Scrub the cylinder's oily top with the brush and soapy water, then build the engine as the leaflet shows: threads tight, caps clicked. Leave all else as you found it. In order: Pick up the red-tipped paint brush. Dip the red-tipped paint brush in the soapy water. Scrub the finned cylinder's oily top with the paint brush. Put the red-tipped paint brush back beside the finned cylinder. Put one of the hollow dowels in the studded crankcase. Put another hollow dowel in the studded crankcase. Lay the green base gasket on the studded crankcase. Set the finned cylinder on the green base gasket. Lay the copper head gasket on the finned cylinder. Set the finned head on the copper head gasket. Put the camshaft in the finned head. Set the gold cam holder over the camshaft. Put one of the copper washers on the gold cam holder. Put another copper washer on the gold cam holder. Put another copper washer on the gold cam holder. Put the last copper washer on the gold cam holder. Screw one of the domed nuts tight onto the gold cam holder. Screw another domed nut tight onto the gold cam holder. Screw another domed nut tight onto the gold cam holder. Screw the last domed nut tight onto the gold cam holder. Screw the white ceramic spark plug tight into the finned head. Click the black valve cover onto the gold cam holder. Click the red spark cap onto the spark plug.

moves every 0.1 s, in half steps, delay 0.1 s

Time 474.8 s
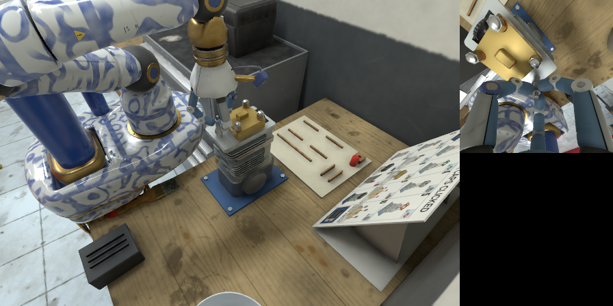C547 R489589355500600499436500424013t500487632i515502633m492511633e415536324

Rt500497500i500504500m494499500
Ri498503500m497498501
Rt500500501
Ri499502500m500499500
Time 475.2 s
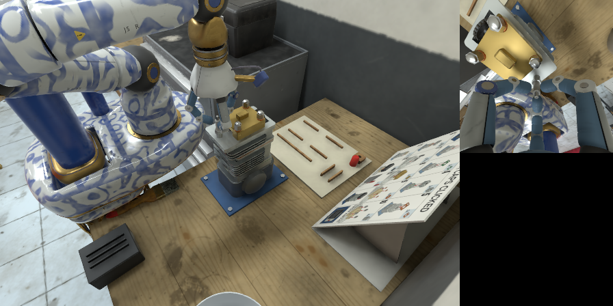C547 R489589355500600500436500423019t500483632i515507633m486510633e415536324

Rm500499500
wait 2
R500478500
R500458500
R500452500e504488506
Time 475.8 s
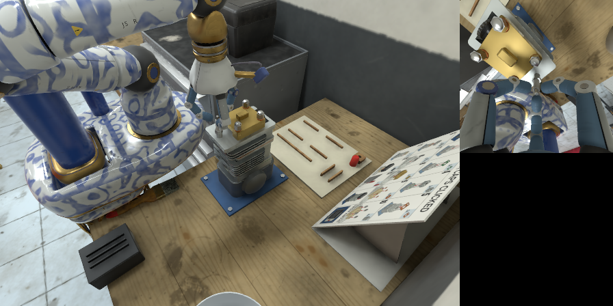C547 R489586355500600499436500423018t500483633i515509633m485509633e415535324

R501456498
R503474499
hold
R500500500
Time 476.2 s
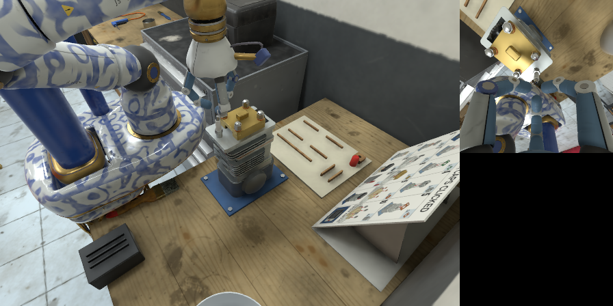C547 R489579355500600500436500423018t500483633i515509633m485509633e415533325

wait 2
Rt500493506i507504506m493503506
Rt500474514i524514515m476513515
Rt500451515i540523515m459523515
Rt500450508i547527507m453527507
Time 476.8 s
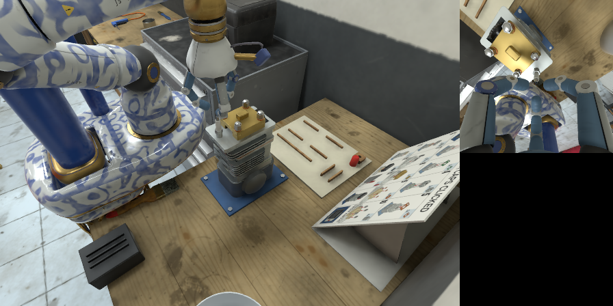C547 R489579355500600500436500423037t500473640i523513640m478513640e415533325

Rt500461499i535520499m465520499
Rt500481497i519511497
hold
hold
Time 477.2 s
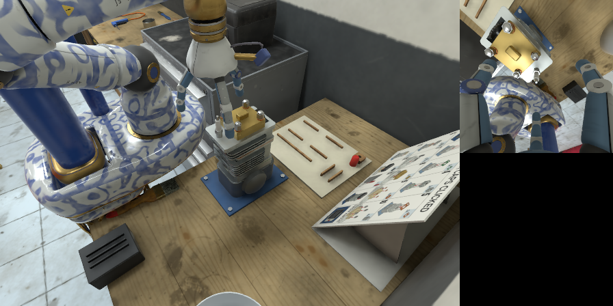C547 R489579355500600500436500423142t500420647i569540647m431540647e415533325

hold
hold
hold
hold
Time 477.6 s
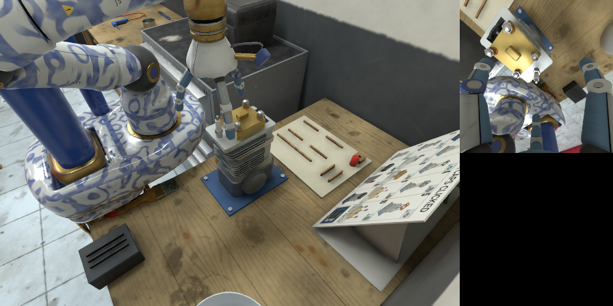C547 R489579355500600500436500423142t500418647i571541647m429541647e415533325

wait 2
Re505512491
Re517530477
Re527540470
hold
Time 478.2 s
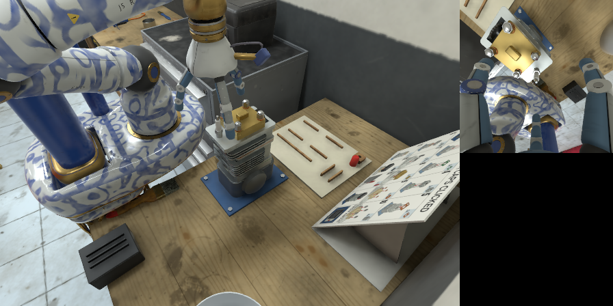C547 R489579355500600500436500423142t500418647i571541647m429541647e417536323

hold
hold
hold
hold
B498501500
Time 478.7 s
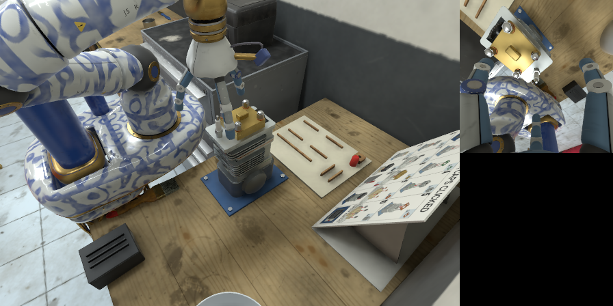C547 R489579355500600500436500423142t500418647i571541647m429541647e419539321

B492503500
B484506500
B476509500
B468512501
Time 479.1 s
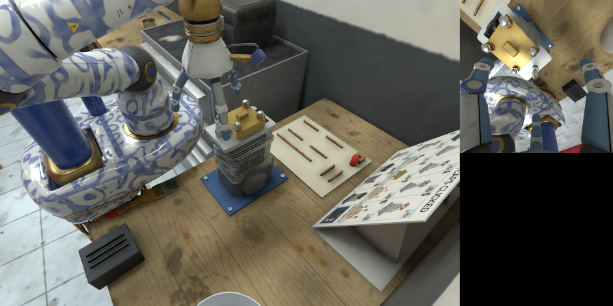C547 R486579355500600500436499423142t500418647i571541647m429541647e415539320

B461515501
B456517501
B452518501
B450519501
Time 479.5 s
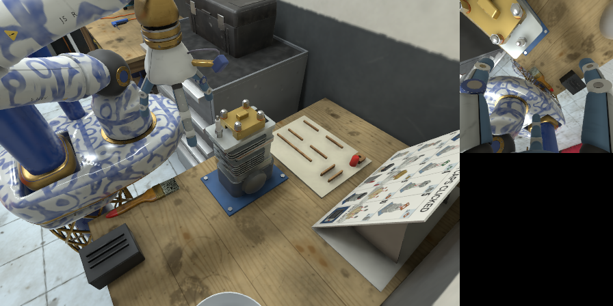C547 R469579351500600500436500423142t500418647i571541647m429541647e398539316

B448520500
B448520500
B450519501
B453518501
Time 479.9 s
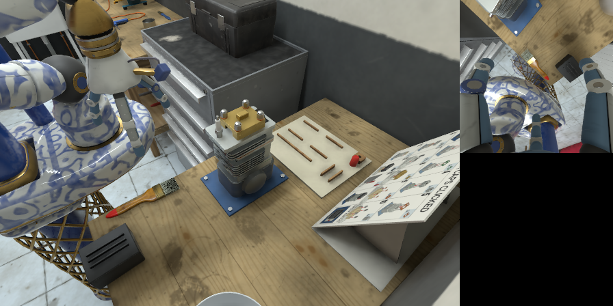C547 R445579345500600500436500423142t500418647i571541647m429541647e375539310

B457516501
B462514501
B469512501
B476509500
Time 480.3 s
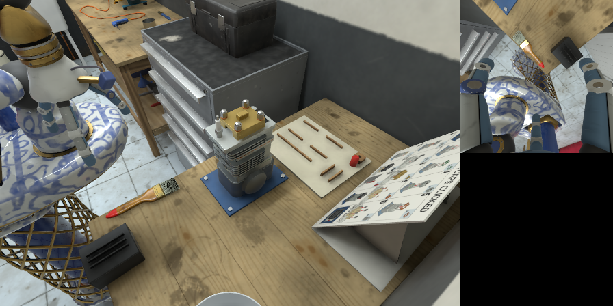C547 R425579341500600500436500423142t500418647i571541647m429541647e355539306

B485506500
B493503500
hold
hold
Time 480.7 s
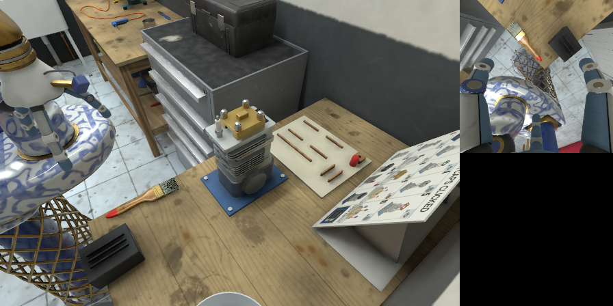C547 R417579339500600500436500423142t500418647i571541647m429541647e347539304

hold
hold
hold
R512514485500502500500t500504500i496498500m504498500e496492505
